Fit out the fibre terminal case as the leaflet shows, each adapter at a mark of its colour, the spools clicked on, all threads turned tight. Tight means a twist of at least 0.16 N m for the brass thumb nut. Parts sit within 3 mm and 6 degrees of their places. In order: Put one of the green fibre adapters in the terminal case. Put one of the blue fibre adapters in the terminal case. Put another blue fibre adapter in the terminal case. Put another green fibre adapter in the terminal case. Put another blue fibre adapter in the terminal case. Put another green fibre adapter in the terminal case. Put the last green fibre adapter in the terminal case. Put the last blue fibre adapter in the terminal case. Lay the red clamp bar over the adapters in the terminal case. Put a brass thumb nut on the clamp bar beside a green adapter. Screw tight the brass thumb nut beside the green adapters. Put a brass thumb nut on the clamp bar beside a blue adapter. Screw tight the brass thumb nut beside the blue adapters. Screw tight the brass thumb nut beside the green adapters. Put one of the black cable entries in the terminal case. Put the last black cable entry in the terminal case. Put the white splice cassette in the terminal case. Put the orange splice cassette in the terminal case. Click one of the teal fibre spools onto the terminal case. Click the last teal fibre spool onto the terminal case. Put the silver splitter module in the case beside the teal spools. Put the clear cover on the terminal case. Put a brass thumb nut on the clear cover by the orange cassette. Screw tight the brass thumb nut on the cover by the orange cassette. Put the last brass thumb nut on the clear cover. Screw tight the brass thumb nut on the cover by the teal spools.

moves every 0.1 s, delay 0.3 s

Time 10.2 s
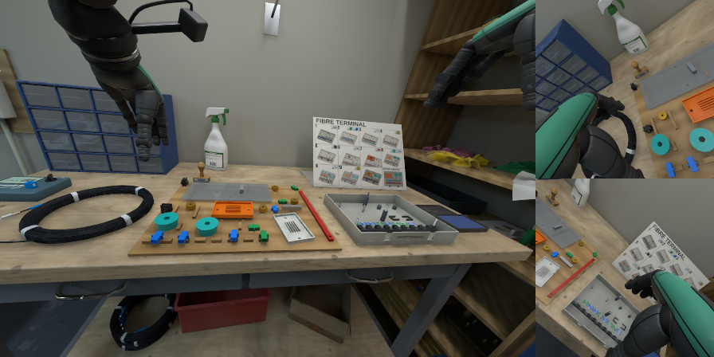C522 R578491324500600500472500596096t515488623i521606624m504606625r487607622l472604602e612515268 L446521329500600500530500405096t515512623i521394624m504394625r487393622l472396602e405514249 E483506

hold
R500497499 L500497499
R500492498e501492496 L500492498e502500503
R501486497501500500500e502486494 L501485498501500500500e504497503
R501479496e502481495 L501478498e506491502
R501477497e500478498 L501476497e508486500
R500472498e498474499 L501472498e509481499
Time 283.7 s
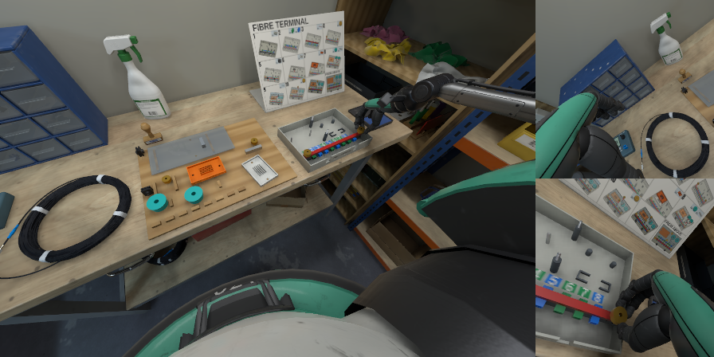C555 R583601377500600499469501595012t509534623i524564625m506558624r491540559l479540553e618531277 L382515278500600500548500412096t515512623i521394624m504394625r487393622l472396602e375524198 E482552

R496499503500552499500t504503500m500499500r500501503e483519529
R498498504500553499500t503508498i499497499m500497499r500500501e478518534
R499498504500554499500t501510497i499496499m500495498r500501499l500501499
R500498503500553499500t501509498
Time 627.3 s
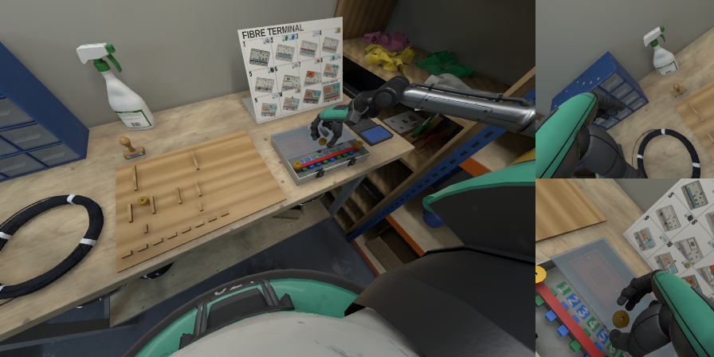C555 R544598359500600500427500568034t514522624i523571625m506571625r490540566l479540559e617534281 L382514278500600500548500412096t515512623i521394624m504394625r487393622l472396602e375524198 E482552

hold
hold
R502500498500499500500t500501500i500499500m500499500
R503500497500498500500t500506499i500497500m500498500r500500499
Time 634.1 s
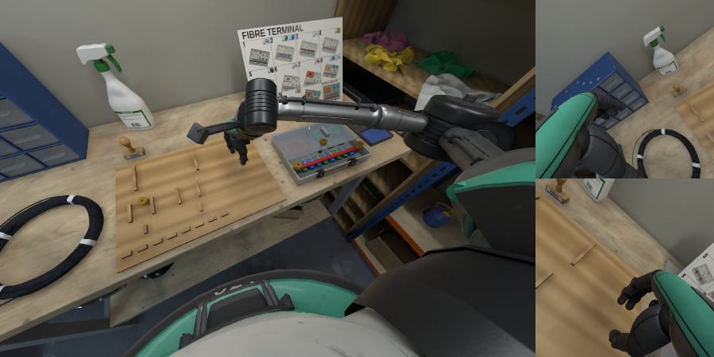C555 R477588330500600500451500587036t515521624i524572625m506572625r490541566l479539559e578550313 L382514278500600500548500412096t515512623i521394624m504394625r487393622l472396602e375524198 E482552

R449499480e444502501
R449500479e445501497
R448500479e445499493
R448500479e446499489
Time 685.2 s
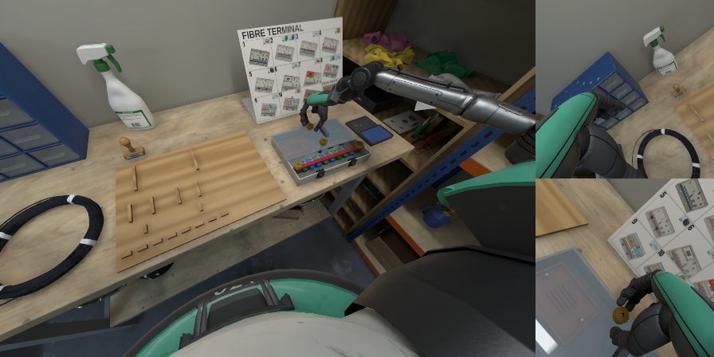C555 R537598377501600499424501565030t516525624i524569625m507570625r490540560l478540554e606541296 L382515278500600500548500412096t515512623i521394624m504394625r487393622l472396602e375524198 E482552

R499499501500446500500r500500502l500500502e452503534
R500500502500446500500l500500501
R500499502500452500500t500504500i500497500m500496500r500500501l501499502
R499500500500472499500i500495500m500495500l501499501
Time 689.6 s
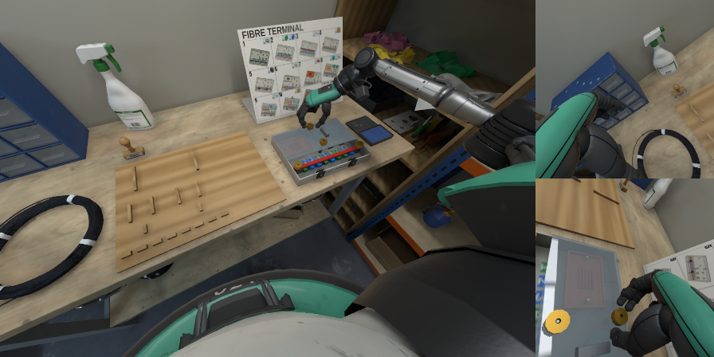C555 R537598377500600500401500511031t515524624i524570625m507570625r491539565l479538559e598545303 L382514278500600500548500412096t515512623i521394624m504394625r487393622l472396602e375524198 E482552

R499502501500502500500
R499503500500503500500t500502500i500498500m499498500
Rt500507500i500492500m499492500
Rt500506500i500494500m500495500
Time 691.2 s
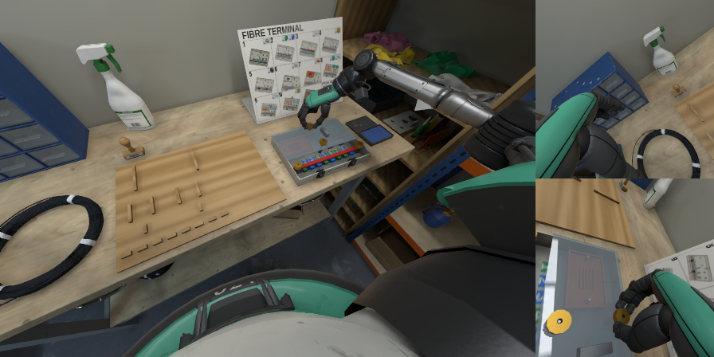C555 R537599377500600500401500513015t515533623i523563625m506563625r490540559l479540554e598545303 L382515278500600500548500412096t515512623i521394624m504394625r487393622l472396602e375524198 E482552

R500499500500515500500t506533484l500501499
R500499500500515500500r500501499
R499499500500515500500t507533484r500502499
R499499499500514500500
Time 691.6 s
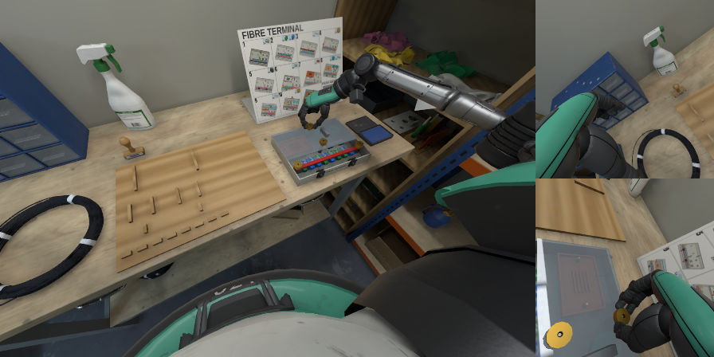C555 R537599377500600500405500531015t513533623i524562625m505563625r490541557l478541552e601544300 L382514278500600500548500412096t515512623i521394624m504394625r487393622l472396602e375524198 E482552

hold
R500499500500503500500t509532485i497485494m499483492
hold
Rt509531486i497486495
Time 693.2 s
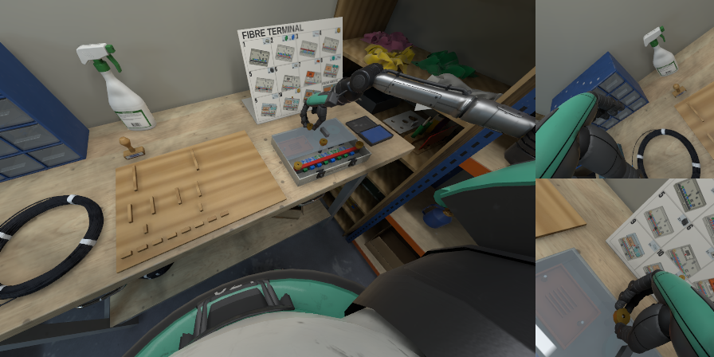C555 R536599377500600501431499572015t511533623i524562625m507564625r490543556l478542551e607542295 L382515278500600500548500412096t515512623i521394624m504394625r487393622l472396602e375524198 E482552

hold
R500500500
R500500500500502500500t512531485m498482491
R501499500500506500500t504530486i498485495m498481491
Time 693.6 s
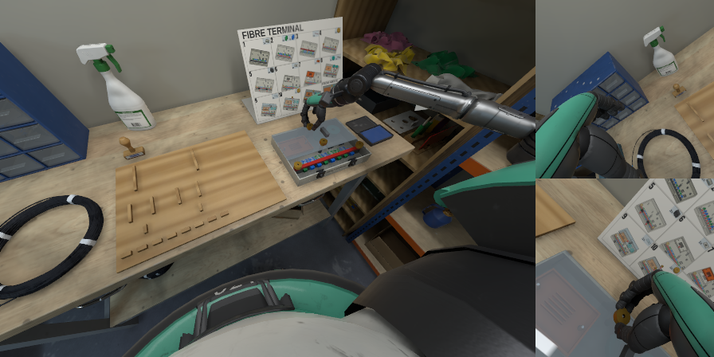C555 R536599377499600500440499580016t512533623i523562625m507564625r490543556l478542551e607541294 L382515278500600500548500412096t515512623i521394624m504394625r487393622l472396602e375524198 E482552

R501499500500510500500t501531485i498485494m498481490
R502499500499512499500
R502500500499513499500
R504500501500513499500t498524488i498489496m502477489
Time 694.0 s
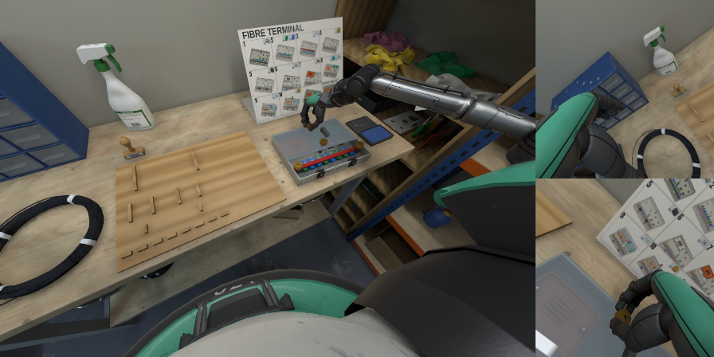C555 R536599377499600500444499583012t521535622i524560624m505564625r490543556l478542551e607542295 L382515278500600500548500412096t515512623i521394624m504394625r487393622l472396602e375524198 E482552

R504500499500512500500t495518491i498488496m503482493e500497501
R504500498500508500500t495515492m502484493
Rt495514493m501485493
Rt494510496i498489496m499486494
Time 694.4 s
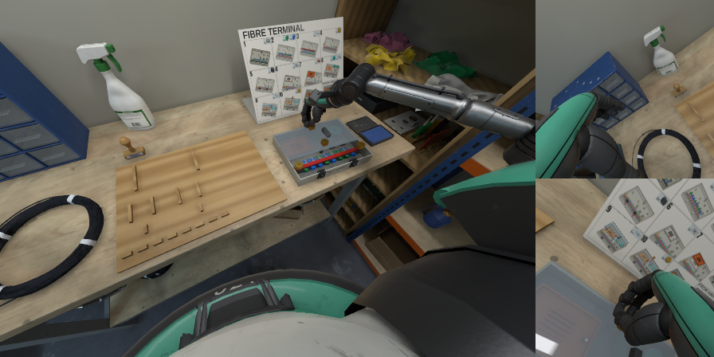C556 R536599377500600500459499591000t524550618i523558623m503560624r490543556l478542551e607542295 L382515278500600500548500412096t515512623i521394624m504394625r487393622l472396602e376524198 E482552

Rt494506498i498491497m500488495
Rt494504499i499492498m500489496
R504501497499501499500t493498501i499497499m501494497r500499502l500499501
Rt491484504i500506500m501504499r500499503l501499503
Rt491475505i501512501m501510500r500497508l501498507
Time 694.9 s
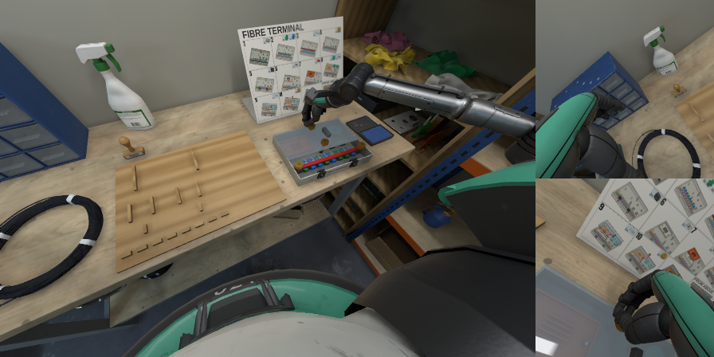C556 R536598378499600501463499593000t524549619i523558624m505560625r490543556l478542551e607541295 L382514278500600500548500412096t515512623i521394624m504394625r487393622l472396602e376524198 E482552

Rt490472505i501511501m500511500r500498505l500499504
Rt489471505r500499503
Rt494485501i500503500m500503500r500500502l500500502
Rt499498500
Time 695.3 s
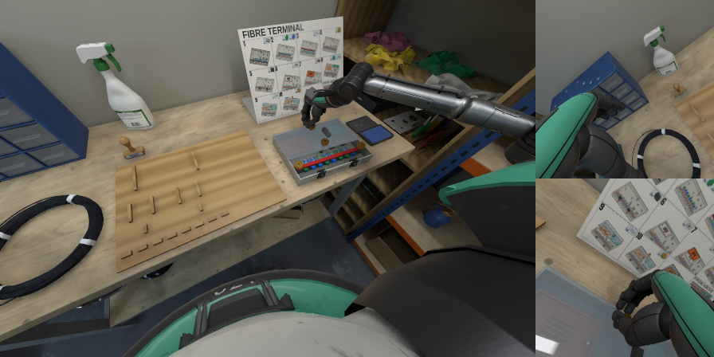C555 R536598377500600500464500593013t522538622i524566625m506566625r490541561l479540556e607541295 L382514278500600500548500412096t515512623i521394624m504394625r487393622l472396602e376524198 E482552

Rt501504500
R499498500t502505500r500500502l500500501
R500498500500497500500
R501498500500483500500
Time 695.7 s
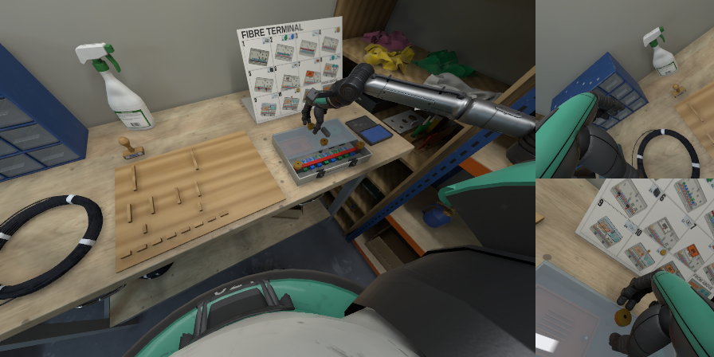C555 R536599377500600500464500593037t513519624i524571625m506572625r490540564l478540558e606541295 L382514278500600500548500412096t515512623i521394624m504394625r487393622l472396602e375524198 E482552

R501499501500469500500l501499501
R501500501501462501500
R501500501501463501500
R500500501501476501500
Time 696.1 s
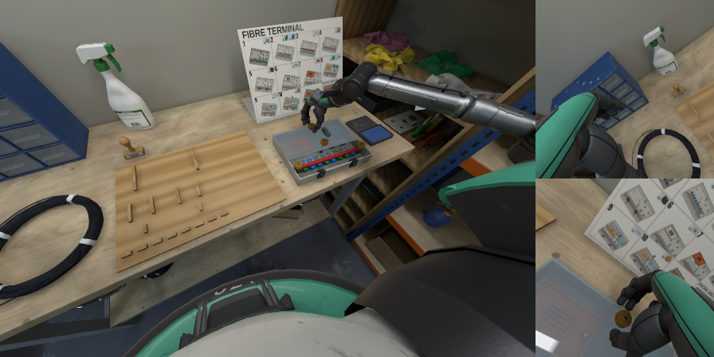C555 R537598377500600500450501587034t515522624i524571625m506572625r490540565l478540559e607541295 L382514278500600500548500412096t515512623i521394624m504394625r487393622l472396602e375524198 E482552

hold
R500500499500498500500
hold
hold
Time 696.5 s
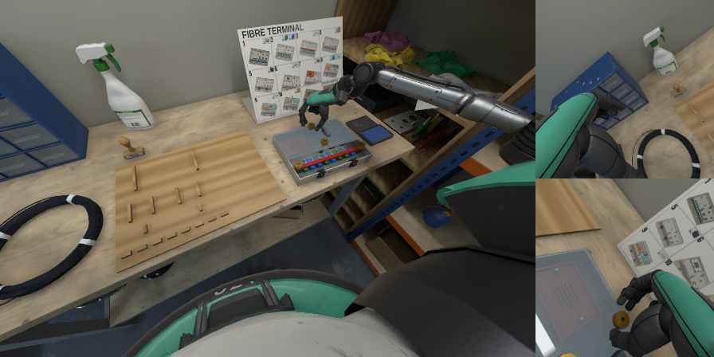C555 R537599377500600500419500558034t515522624i524571625m506572625r490540566l479539560e605542296 L382514278500600500548500412096t515512623i521394624m504394625r487393622l472396602e375524198 E482552

hold
hold
hold
R501500500
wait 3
R501500499t500502500i500499500m500499500
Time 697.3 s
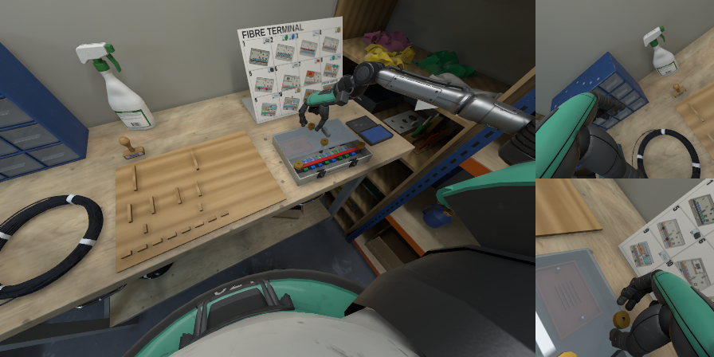C555 R537599377500600500418500558034t515522624i524571625m506572625r490540566l479539560e605542296 L382514278500600500548500412096t515512623i521394624m504394625r487393622l472396602e375524198 E482552

R502499499500499500500t501508498i499496499m500496499r500500499l500500499
R502499500t500505500i500495500m500495500r500500501l500501500
Rt500508500i500491500m500491500l500500501
Rt500503500i500499500m500498500r499500500l500500501
Rt502519494i499491497m500491496r500500497l500500498
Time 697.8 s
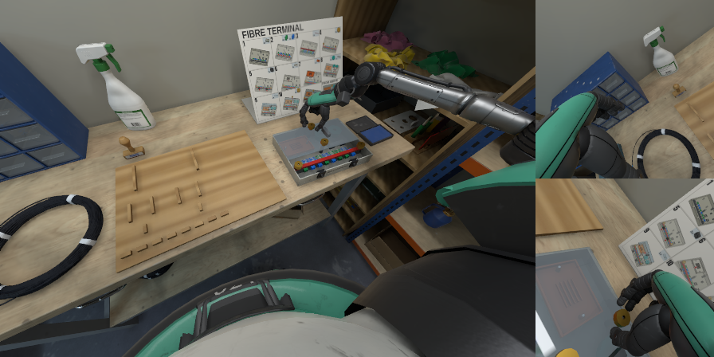C555 R537599377500600500418500557027t516527624i523569625m506569625r490540565l479539559e606542296 L382514278500600500548500412096t515512623i521394624m504394625r487393622l472396602e375524198 E482552

Rt504532486i498485494m499485493
Rt504535483i498483494m499483492r500500497l501500497
Rt504534484i497483494m499483493r500500497l501501497
Rt505534483m499483492r500500497
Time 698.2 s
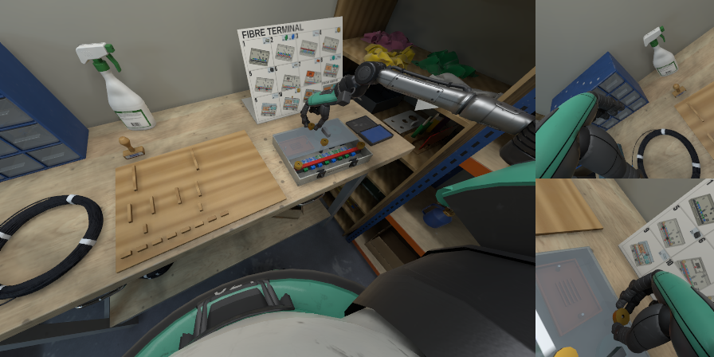C555 R538599377500600500418500557017t515532623i524564624m506564624r490540565l479539559e606542296 L382514278500600500548500412096t515512623i521394624m504394625r487393622l472396602e375524198 E482552

Rr500500497l500500498
R500499500500501500500r500500497l500500498
R499499500500506500500
R499499500500510500500i497483494r500501497l500501498
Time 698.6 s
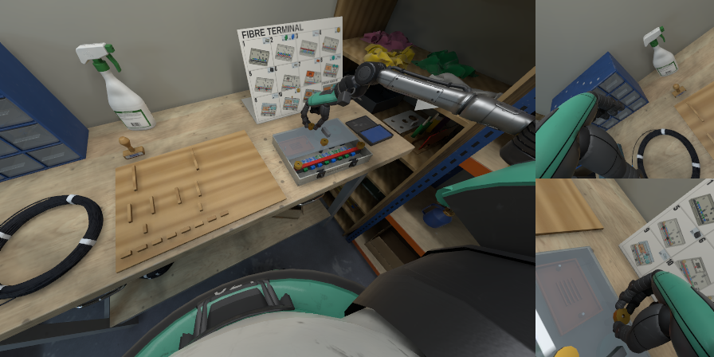C555 R538599377500600500418500557014t515533623i524562624m505563624r490540561l479540555e606542296 L382514278500600500548500412096t515512623i521394624m504394625r487393622l472396602e375524198 E482552

R499499500500513500500
R499499500500514500500
R499499501500514500500t508534484r499501499l500501498
R500499501500514500500
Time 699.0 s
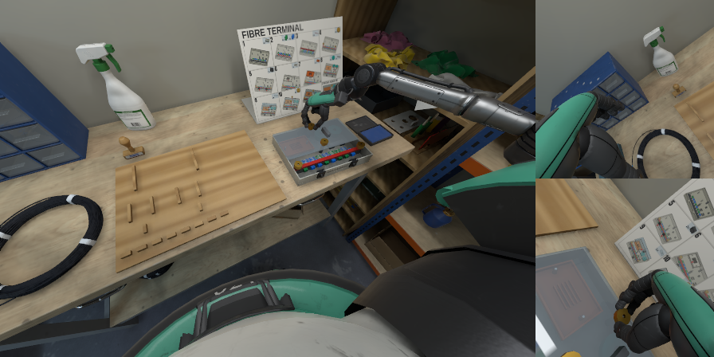C555 R537599377500600500423500564014t513533623i524562624m504563624r490541558l479541553e606541295 L382514278500600500548500412096t515512623i521394624m504394625r487393622l472396602e375524198 E482552

R500499501500514500500t511533485i498486495m501483493
R500500501500514500500t511532485i498487495m501484493r500501499
R500500500500514500500t512531486i498488495
R500500500500513499500t513530486i497489495m500484493r500501499
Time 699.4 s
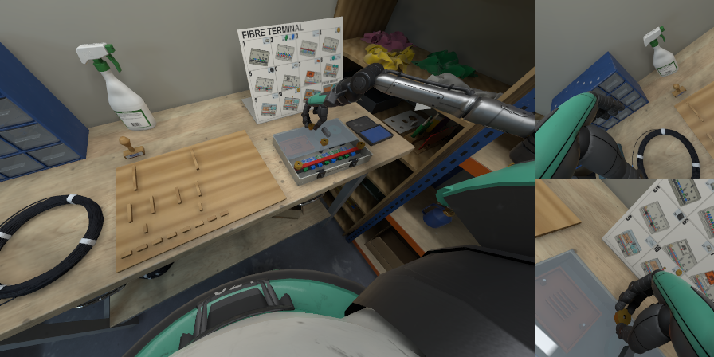C555 R537599377499600500437500578014t509533623i523560624m504564624r490542557l478542551e607541294 L382514278500600500548500412096t515512623i521394624m504394625r487393622l472396602e375524199 E482552

R500500501499513499500t513529487i497490496
R502500501499513500500t506527489
R502500501500509500500t504529487i498490496m499482492
Rt504530485i498489495m499481491
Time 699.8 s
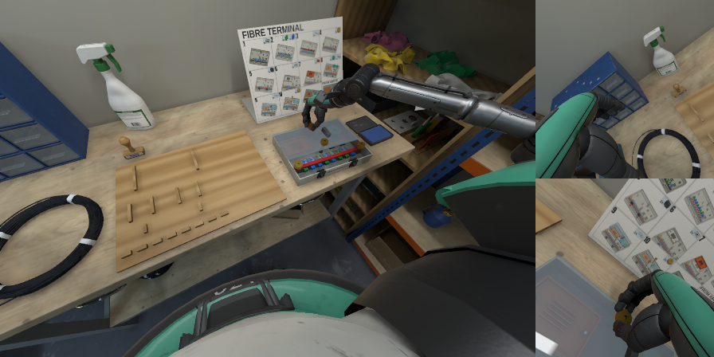C555 R537599377500600501453499588012t517534623i524558624m506565625r490542556l478542551e608541294 L382514278500600500548500412096t515512623i521394624m504394625r487393622l472396602e375524199 E482552

hold
Ri498490496
R503500501500502500500
R503500501499507500500
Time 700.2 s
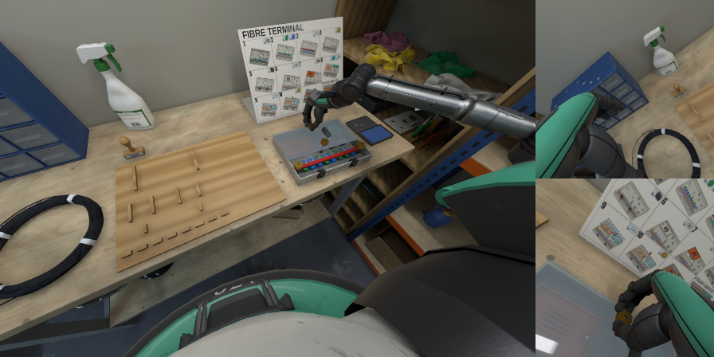C555 R537599377499600501462499592012t516534623i524558624m506565625r490543556l478542551e607541295 L382514278500600500548500412096t515512623i521394624m504394625r487393622l472396602e375524199 E482552

R503500501499511499500
R503500501500508499500e499496502
R503500501500504499500t504529486i498491496m498480491
Rt497522490i498492497m498477489
Rt496517492i498489496m499483493
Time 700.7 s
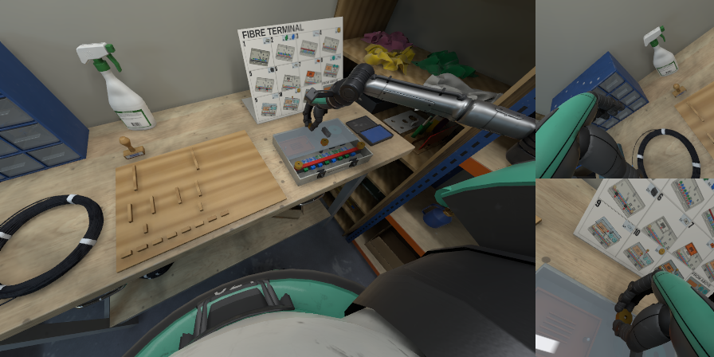C555 R537598377499600500469500595012t516535623i524558623m507566625r490543556l478542551e607542295 L382514278500600500548500412096t515512623i521394624m504394625r487393622l472396602e375524199 E482552

Rt496514493m500485493
Rt495506498i499494498m500490496r500499502l500499501
Rt493488504i500504501m499500499r500498506l501499503
Rt491476506i501511501m500508500l501498507
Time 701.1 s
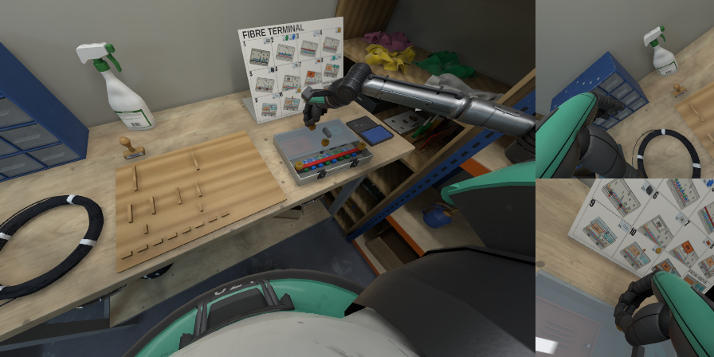C556 R536598377499600501472499596000t523549618i523558623m505561624r490543556l478542551e607541295 L382515278500600500548500412096t515512623i521394624m504394625r487393622l472396602e376524198 E482552

Rt491473506i501511501m501509500l500499505
Rt489470506m501508501r500500502
Rt489472504m500503501r500500502l500500502
Rt497492501r500500502
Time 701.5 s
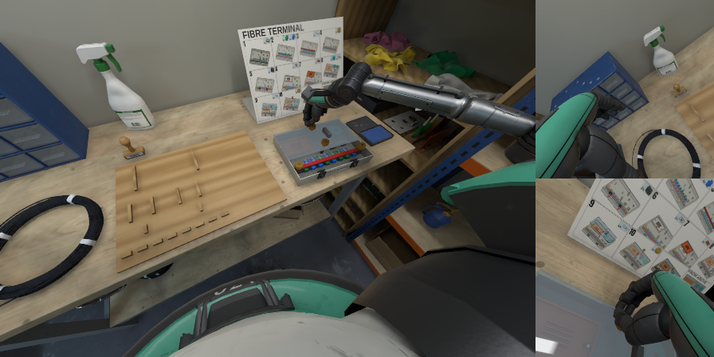C555 R536598377499600501472499596001t523547619i523562624m506564625r490541561l479540554e607541295 L382515278500600500548500412096t515512623i521394624m504394625r487393622l472396602e376524198 E482552

R499499500t501503500m500499500r500500502
R499493499t503508500r500500502l501500501
R499485499r500500502
R500475500
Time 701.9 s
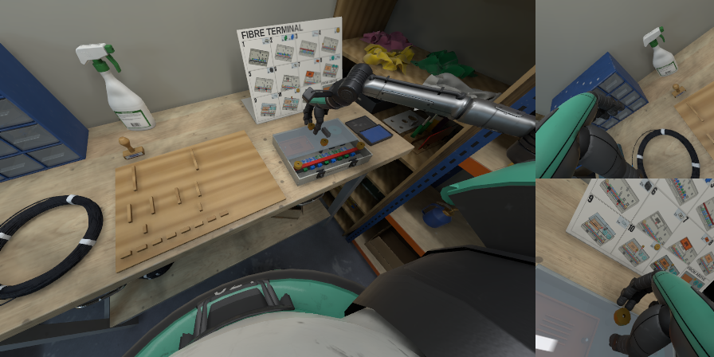C555 R537599377500600500473500596040t512516625i524570625m506571626r490541563l478540558e606541295 L382514278500600500548500412096t515512623i521394624m504394625r487393622l472396602e375524198 E482552

R501467500l500499501
R501459501
R500457500
R499459500
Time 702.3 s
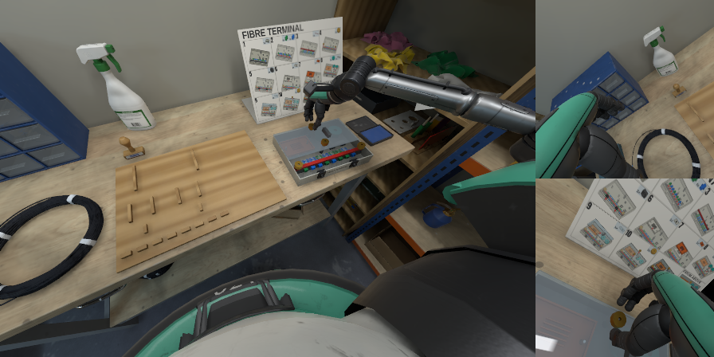C555 R537595377500600500472500596032t515523625i524570625m507570626r490540565l479540559e607539295 L382514278500600500548500412096t515512623i521394624m504394625r487393622l472396602e375524198 E482552

R500467500
R500481500
R500493500
hold
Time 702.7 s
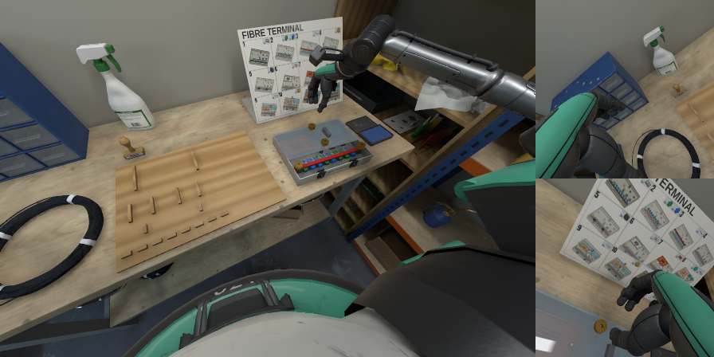C555 R537576377500600500472500596031t515523625i524570625m507570626r490540566l479539560e607536295 L382514278500600500548500412096t515512623i521394624m504394625r487393622l472396602e375524198 E482552

hold
hold
hold
hold
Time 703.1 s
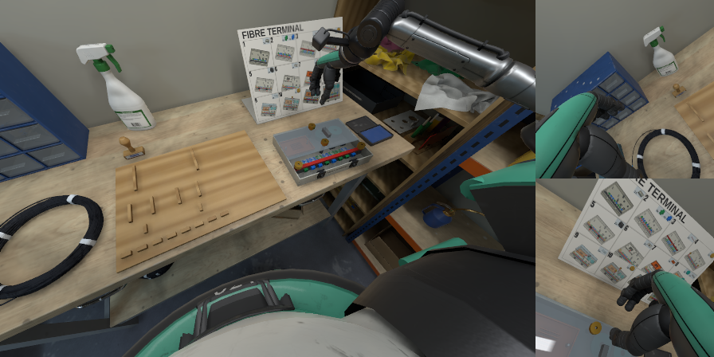C555 R537571377500600500472500596031t515523625i524570625m507570626r490540566l479539560e607535296 L382514278500600500548500412096t515512623i521394624m504394625r487393622l472396602e375524198 E482552

hold
hold
hold
hold
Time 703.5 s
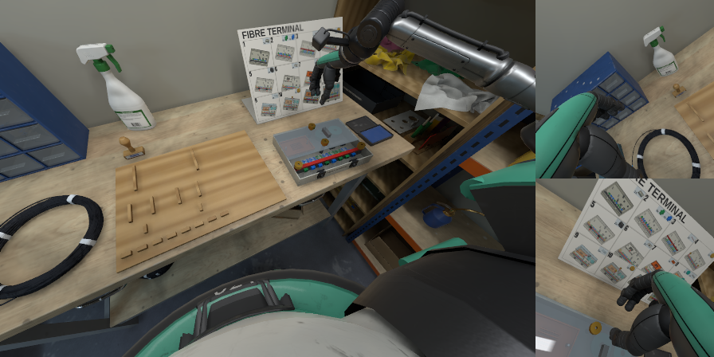C555 R537571377500600500472500596031t515523625i524570625m507570626r490540566l479539560e607535296 L382514278500600500548500412096t515512623i521394624m504394625r487393622l472396602e375524198 E482552

hold
hold
hold
hold
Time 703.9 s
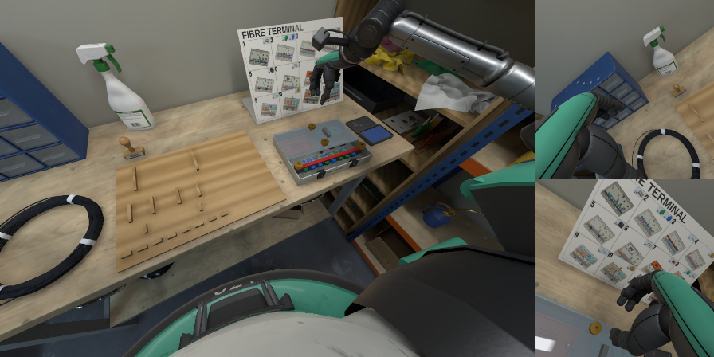C555 R537571377500600500472500596031t515523625i524570625m507570626r490540566l479539560e607535296 L382514278500600500548500412096t515512623i521394624m504394625r487393622l472396602e375524198 E482552

done
